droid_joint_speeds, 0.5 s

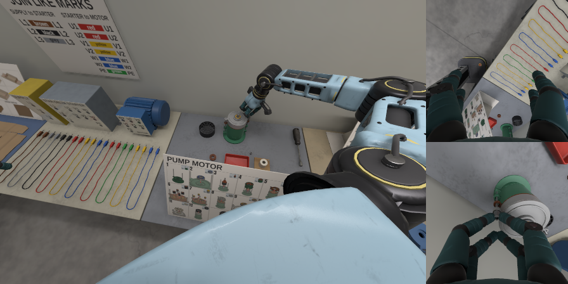R joints 70 75 -86 97 -102 63 109, 500 -404 162, 24 2 -97, -9 100 0, 4, tips 18 -10 130, 19 10 130, -19 6 131, -19 -4 130. L joints 136 82 -123 113 -80 100 29, 399 383 354, 0 0 -100, 100 0 0, 112, tips 19 66 131, 19 -66 131, -19 -66 131, -19 66 131. Torso joints 848. Base. Head -26 57. Camera 116 -30 684, 49 -24 -84, -43 -90 0

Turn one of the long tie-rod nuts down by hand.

[0.00, 0.00, 0.00, 0.01, -0.01, 0.00, 0.02, 1.00, 0.000, -0.021, 0.012, 0.000, 0.035, 0.021, 0.000, 0.033, 0.022, 0.000, -0.034, 0.024, 0.00, 0.00, 0.00, 0.00, 0.00, 0.00, 0.00, 0.00, 0.000, 0.000, 0.000, 0.000, 0.000, 0.000, 0.000, 0.000, 0.000, 0.000, 0.000, 0.000, 0.000, 0.000, 0.000, 0.000, 0.00, 0.00]
